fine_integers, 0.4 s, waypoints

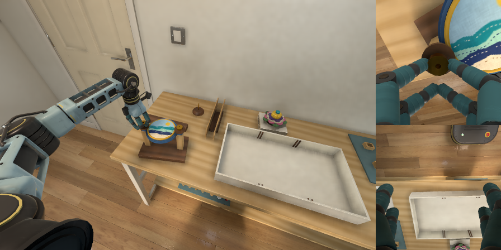R 308 -360 370, 0 0 -100, 0 100 0, 112, tips 19 -66 131, 19 66 131, -19 66 131, -19 -66 131. L 513 394 180, 0 0 -100, -28 -96 0, 20, tips 18 18 131, 19 -19 131, -19 -6 127, -19 6 127. Base. Head 20 46. Camera 128 28 680, 65 24 -72, 34 -94 0
30774,-36005,37046,13,-31395,-20,11170,1857,-6585,13116,1857,6569,13121,-1857,6570,13121,-1857,-6569,13121,51349,39380,17972,-31080,4497,-25,2024,1839,1779,13056,1857,-1865,13097,-1857,-610,12720,-1857,603,12678,0,0,0,3497,7982

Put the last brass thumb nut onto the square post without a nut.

30788,-36035,37035,12,-31400,-21,11170,1858,-6583,13117,1857,6567,13123,-1857,6567,13123,-1857,-6567,13123,52686,40680,17902,-24479,19730,9,578,1838,518,12548,1857,220,12285,-1857,70,12345,-1857,-24,12395,-8,6,1,3480,7986
